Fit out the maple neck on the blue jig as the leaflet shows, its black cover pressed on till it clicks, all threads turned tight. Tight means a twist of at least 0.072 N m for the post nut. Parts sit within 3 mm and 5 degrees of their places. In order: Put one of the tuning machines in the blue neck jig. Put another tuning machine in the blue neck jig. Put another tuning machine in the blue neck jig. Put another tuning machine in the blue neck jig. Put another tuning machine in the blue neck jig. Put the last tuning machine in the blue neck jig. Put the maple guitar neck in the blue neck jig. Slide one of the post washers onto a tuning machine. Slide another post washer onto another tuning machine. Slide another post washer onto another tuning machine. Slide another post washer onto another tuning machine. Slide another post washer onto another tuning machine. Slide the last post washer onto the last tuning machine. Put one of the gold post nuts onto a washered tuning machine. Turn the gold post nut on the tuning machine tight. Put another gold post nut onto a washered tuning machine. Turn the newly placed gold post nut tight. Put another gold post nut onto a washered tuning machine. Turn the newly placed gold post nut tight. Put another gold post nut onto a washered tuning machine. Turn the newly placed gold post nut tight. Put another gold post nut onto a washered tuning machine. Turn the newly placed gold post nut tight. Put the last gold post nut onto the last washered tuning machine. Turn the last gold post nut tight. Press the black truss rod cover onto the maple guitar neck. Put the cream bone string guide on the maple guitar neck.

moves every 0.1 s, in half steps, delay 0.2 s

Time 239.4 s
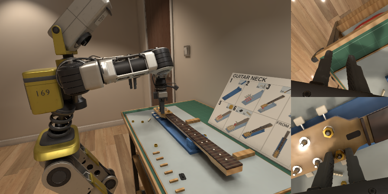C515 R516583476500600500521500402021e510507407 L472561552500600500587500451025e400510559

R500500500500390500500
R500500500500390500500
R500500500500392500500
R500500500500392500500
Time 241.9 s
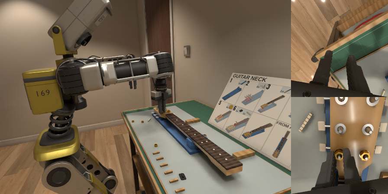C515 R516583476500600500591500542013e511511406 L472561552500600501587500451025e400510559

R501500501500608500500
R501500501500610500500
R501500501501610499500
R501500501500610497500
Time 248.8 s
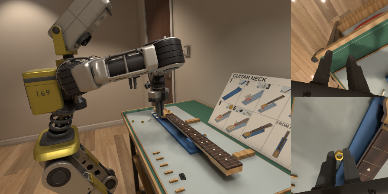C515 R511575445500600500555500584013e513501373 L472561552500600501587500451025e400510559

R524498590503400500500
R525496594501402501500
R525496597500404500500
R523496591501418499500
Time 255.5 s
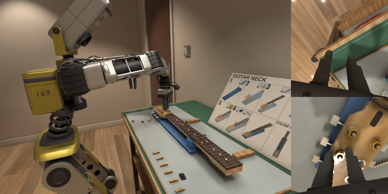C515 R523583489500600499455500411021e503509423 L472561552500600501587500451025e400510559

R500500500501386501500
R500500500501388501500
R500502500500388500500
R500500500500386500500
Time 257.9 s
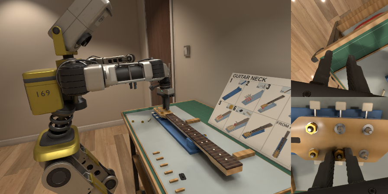C515 R523583489500600500449501586013e504516421 L472561552500600501587500451025e400510559

R500500500500504500500e500490503
R500500500500540500500e499488501
R500500500500584500500
R500500500500608500500
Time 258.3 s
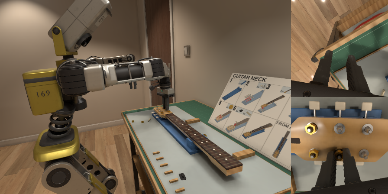C515 R523583489500600500453501589013e504515421 L472561552500600501587500451025e400510559

R500500500500612500500
R500500500501614499500
R500500500500614497500
R500500500499614499500
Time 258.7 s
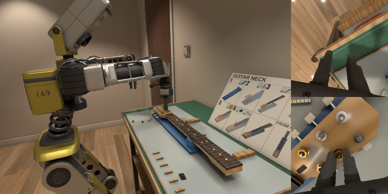C515 R523583489500600500532500595013e504515421 L472561552500600501587500451025e400510559

R501500501500614500500
R501500501501612499500
R501500501500612497500
R501500501499614499500
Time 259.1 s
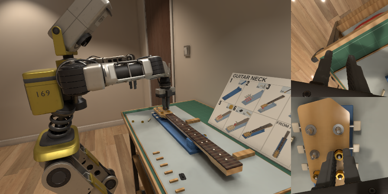C515 R523583489500600500593500536013e504514421 L472561552500600501587500451025e400510559

R501500501500614500500
R501500501500614497500
R501500501500614497500
R501500501500614497500
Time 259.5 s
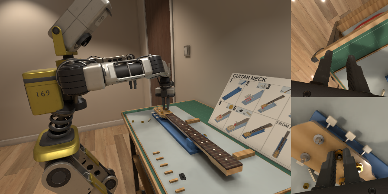C515 R523583489500600500588500452013e504513421 L472561552500600501587500451025e400510559

R501500501500614500500
R501500501500614500500e496486507
R501500501499614499500
R503500500499612499500
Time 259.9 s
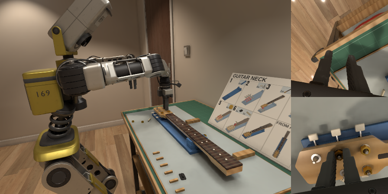C515 R523583489499600500519500402013e504512421 L472561552500600501587500451025e400510559

R503500500500612497500
R503500500500614497500
R503500500499614499500
R501500499500614500500
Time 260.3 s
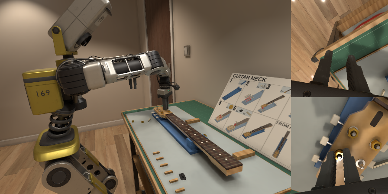C515 R523583489500600500437500422013e503509422 L472561552500600501587500451025e400510559

R501500499500610500500
R500500500499574499500
R500500500499530499500
hold
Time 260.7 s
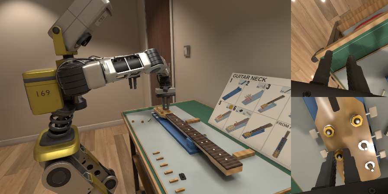C515 R523583489500600500400500493013e502507423 L472561552500600501587500451025e400510559

hold
R500500500500498500510
R500500500500498500508
hold
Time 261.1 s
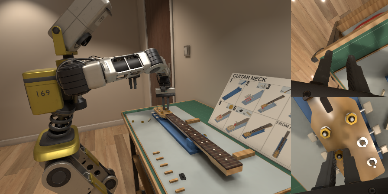C515 R523583489501600500400501499013e502507423 L472561552500600501587500451025e400510559

hold
R500500500500498500500
R500500500500462500500
R500500500499416501500
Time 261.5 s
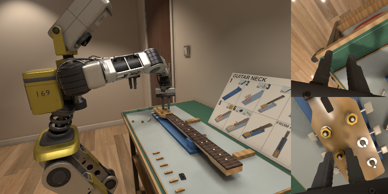C515 R523583489501600500400501499021e502507423 L472561552500600501587500451025e400510559

R500500500499392501500
R500500500500386500500
R501500499500386500500
R500500500501386501500
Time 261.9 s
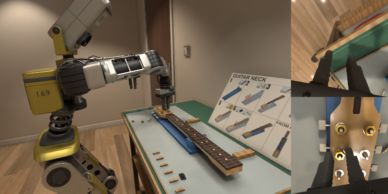C515 R523583489500600500421500439021e502509423 L472561552500600500587500451025e400510559

R500500500501386501500
R500500500500388500500
R500500500500388500500
R500500500500386500500
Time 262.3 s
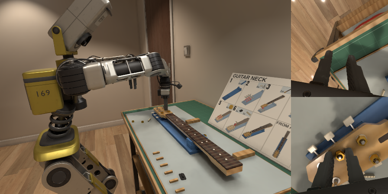C515 R523583489500600500496500400021e503511422 L472561552500600501587500451025e400510559

R500500500500386500500
R500500500500386500500
R500500500500386500500
R500498500499388501500
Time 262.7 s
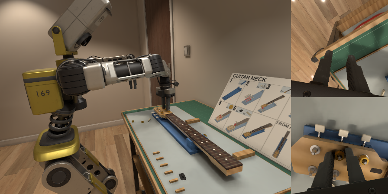C515 R523583489501600500574499433021e504512421 L472561552500600501587500451025e400510559

R500500500499388501500
R499500501501386501500
R500500500501386501500
R500500500500386500500
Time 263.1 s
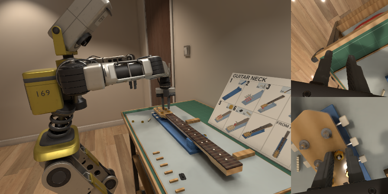C515 R523583489500600500599500513021e504514421 L472561552500600501587500451025e400510559

R500500500500386500500
R500498500500388500500
R501498499499388501500
R500500500499386501500
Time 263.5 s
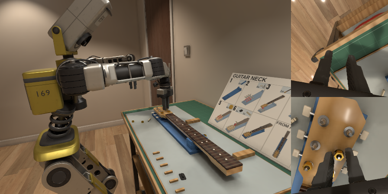C515 R523583489501600500553500585021e504515421 L472561552500600500587500451025e400510559

R500500500501386501500
R500500500501390501500
R500500500500426500500
R500500500500472500500
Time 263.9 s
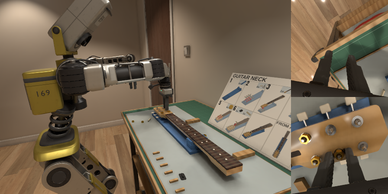C515 R523582489500600500470500595021e504516420 L472561552500600500587500451025e400510559

R500500500
R500500500500500500500
R500500500500500500479
hold
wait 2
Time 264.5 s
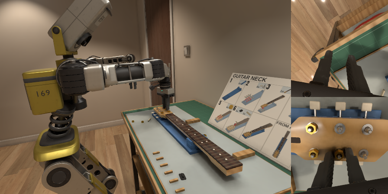C515 R523583489500600500449500586021e504516420 L472561552500600501587500451025e400510559

hold
hold
R500500500499504499500
R500500500499540499500e498490504
R500500500500584500500
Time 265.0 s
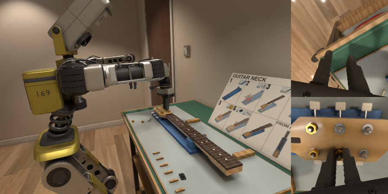C515 R523583489500600500449500586013e504516420 L472561552500600501587500451025e400510559

R500500500500608500500
R500500500500612500500
R500500500500612500500
R500500500499614499500
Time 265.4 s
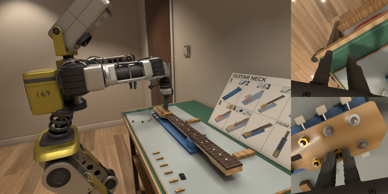C515 R523583489500600500501500600013e504515421 L472561552500600501587500451025e400510559

R500500500499614499500
R500500500501614499500
R501500501501614499500
R501500501500612500500
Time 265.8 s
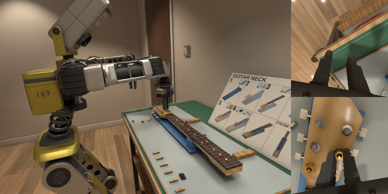C515 R523583489500600499577500564013e504514421 L472561552500600501587500451025e400510559

R501500501499612499500
R501500501499614499500
R501500501501614499500e499486501
R501500501500614497500
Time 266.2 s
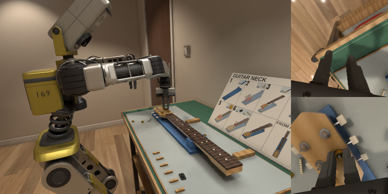C515 R523583489500600500598500483013e504513421 L472561552500600501587500451025e400510559

R501500501499614499500
R501500501499614499500
R501500501500612497500
R501500501501612499500
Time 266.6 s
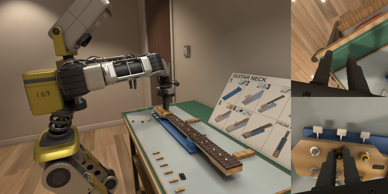C515 R523583489500600499550500413013e503511422 L472561552500600501587500451025e400510559

R501500501501614499500
R503500500500614500500
R503500500499614499500
R501500501499614499500
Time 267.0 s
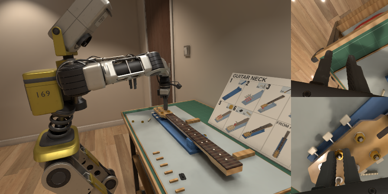C515 R523583489500600500466500406013e503510422 L472561552500600501587500451025e400510559

R500500500500614497500
R500500500501610499500
R501500499500574500500
R500500500499528501500
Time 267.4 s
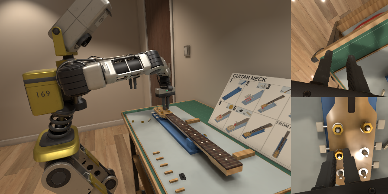C515 R523583489501600500406500466013e502508423 L472561552500600501587500451025e400510559

hold
hold
R500500500500500500510
R500500500500500500508
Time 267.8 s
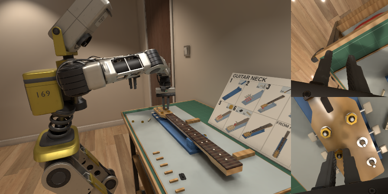C515 R523583489500600500400500499013e502508423 L472561552500600501587500451025e400510559

hold
hold
R500500500500482500500
R500500500500440500500
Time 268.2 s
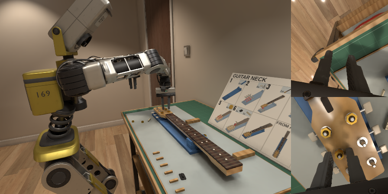C515 R523583489500600500400500499023e502508423 L472561552500600501587500451025e400510559

R500502500500406500500
R500502500500392500500
R500500500500390500500
R500498500500392500500
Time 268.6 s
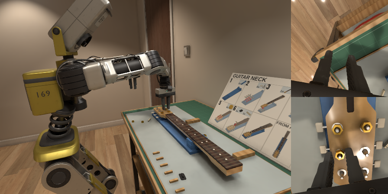C515 R523583489500600500414500450021e503509423 L472561552500600501587500451025e400510559

R500500500500392500500
R500500500501392501500e503504497
R501500499500392500500
R500500500500390500500
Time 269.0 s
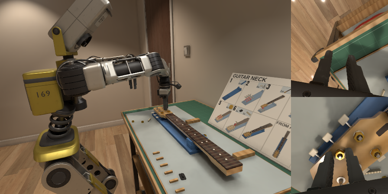C515 R523583489500600500480500402021e503511422 L472561552500600501587500451025e400510559

R500500500499390501500
R501500499500392500500
R499500501501392501500
R500500500500392500500
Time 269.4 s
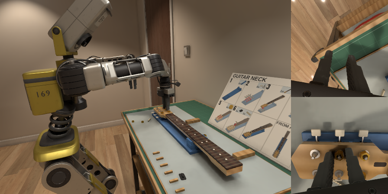C515 R524583489500600500559499419021e503512422 L472561552500600501587500451025e400510559

R500500500500390500500
R500500500500390500500
R500500500500392500500
R500502500499392501500
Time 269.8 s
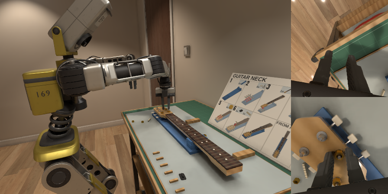C515 R523583489501600500600499490021e504513421 L472561552500600500587500451025e400510559

R500502500499392501500
R500500500501390501500
R500498500501408501500
R500500500500452500500
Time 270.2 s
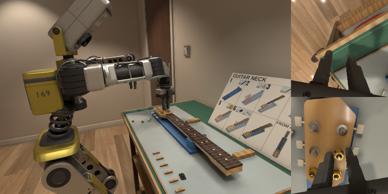C515 R523583489500600500574500567021e504515421 L472561552500600500587500451025e400510559

hold
hold
R500500500500500500500
hold
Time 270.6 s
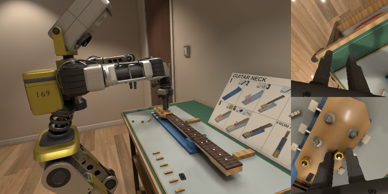C515 R523583489500600500549500587021e504515421 L472561552500600501587500451025e400510559

hold
R500500500500500500479
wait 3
R500500500500518500500
R500500500500560500500e500492503
